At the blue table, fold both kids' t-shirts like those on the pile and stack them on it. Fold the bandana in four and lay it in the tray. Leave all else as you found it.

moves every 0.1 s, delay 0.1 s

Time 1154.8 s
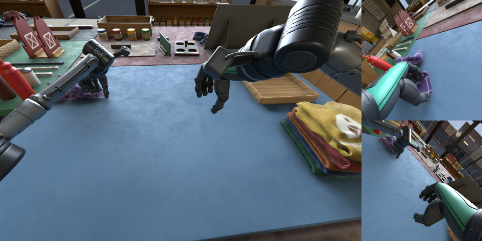C545 R517557325494599513455486588044t515517624i521577626m504577625r487577622l472579609e607547277 L421589379492600506580510441041t516481624i521426625m504424625r488427622l473426609e420554279 E494530

Lt501487497i500507498m500506499r500504500l500504500
Lt500492499i500506499m500506500r500505500l500505500
Lt500495499i500505499r500505500l500505500
Li500504500m500504500r500504500l500504500
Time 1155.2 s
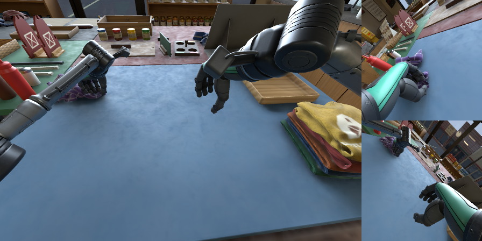C545 R517557325494599512455486588044t515517624i521577626m504577625r487577622l472579609e607547276 L420590379492599506580510441015t517462621i521435624m504430624r488432622l472430609e420554279 E494530

L499500501t500496499i500504500m500504500r500504500l500504500
hold
L499499500t500496500i500503500m500504500r500503500l500503500
L499500500t500497499i500503499r500503500l500503500
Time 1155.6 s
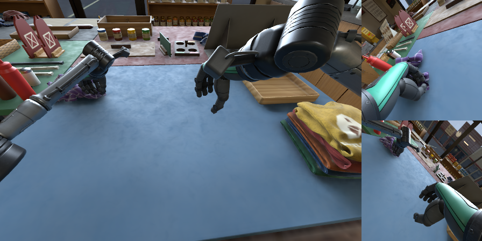C545 R517557325494599513455486588044t515517624i521577626m504577625r487577622l472579609e607547276 L420590380491599506580511441005t517458620i521440624m504435624r488437622l472434609e421554279 E494530

Lt500497499i500503499m500503499r500503500l500503500
Lt500496499i500504499m500503499r500503500l500503500
L499500500
Lm500502500
Lm500502500r500501500l500502500
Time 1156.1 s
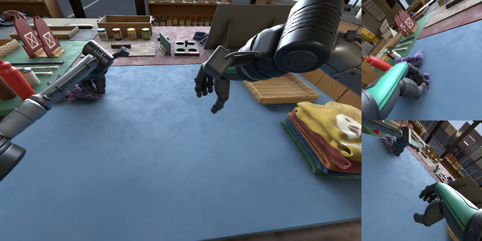C545 R517557325494599512455486588044t515517624i521577626m504577625r487577622l472579609e607547276 L419590380491599506580511441000t517456620i521442624m504439623r488441622l472439609e421554279 E494530

Lt500496499i500504499r500501500
Li500505499m500502500r500502500
Lt500495499
Lt500495498m500502500l500501500
Lt500494498i499506498r500501500l500502500
Lm500502500r500501500
hold
Lt500494498i500507498m500502500r500501500
hold
Lr500501500l501501500
L500501501t500493498r500501500
Li499507498m500502500
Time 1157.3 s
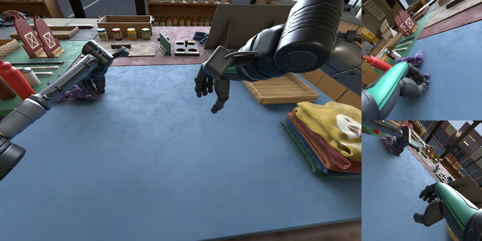C545 R517557325494599513455486588044t515517624i521577626m504577625r487577622l472579609e607547276 L419590380491599506580511441000t517455621i521442625m504443624r488445622l472443609e420554279 E494530

L500501500t500493497r500501500l500501500
L500500500t500492497i500508498r500501500l500501500
L502496499500501500500i500509497m500503499r500502500
L504491497501502501500l500501500
L506484495502502501500l500501500
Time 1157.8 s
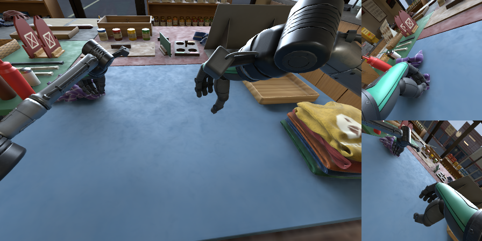C545 R517557325494599512455486588044t515517624i521577626m504577625r487577622l472579609e607547276 L420589380491599506580511440000t516455622i521443625m504444624r488446622l473444609e421554279 E494530

L508479494502503501500t500491496i499509497
L510476494501504502500l500501500
L511475493502504503500
L512474492502504503500
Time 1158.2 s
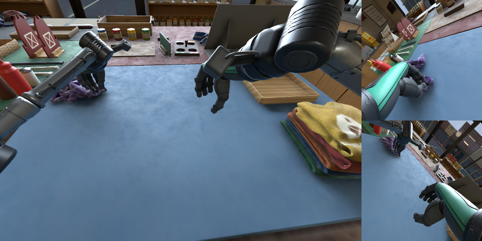C545 R517557325494599513455486588044t515517624i521577626m504577625r487577622l472579609e607547276 L423581378489599509577514437000t516455622i521443625m504445624r488447622l473445609e417553278 E494530

L513474491502505503500
L514471490503506503500e490493498
L516469488504507504500e490492497
L518467487504508504500e491493497
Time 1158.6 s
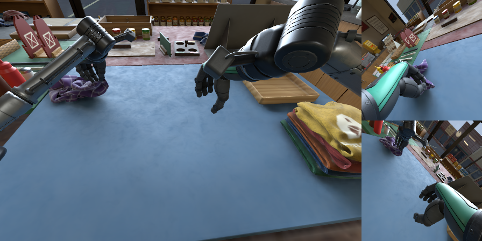C545 R517557324494599512455486588044t515517624i521577626m504577625r487577622l472579609e607547276 L428570374485598514571520433000t516455622i521443625m504445624r488447622l472446609e414551277 E494530

L519466486505508504500
L519466485505508505500
L519463486506509505500
L518462486506509504500
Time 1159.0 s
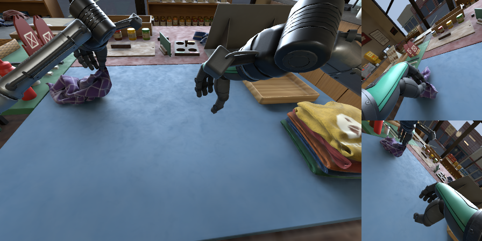C545 R517557324494599512455486588044t515517624i521577626m504577625r487577622l472579609e607547276 L436556369481595523561530427000t516455622i521443625m504445624r488447622l472446609e411549276 E494530

L517462486506509504500
L515462486506509504500e495487500
L514463487506508504500e495486499
L512462488506508504500e496487499
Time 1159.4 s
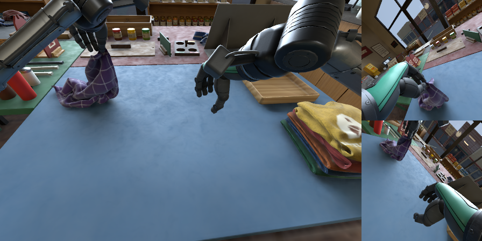C545 R517557324494599512455486588044t515517624i521577626m504577625r487577622l472579609e607547276 L443539363479591535548541423000t516455622i521443625m504445624r488447622l472446609e409545276 E494530

L511461488506509503500e496487499
L510461488507509503500e496487499
L510460488507509503500
L510458488507509503500
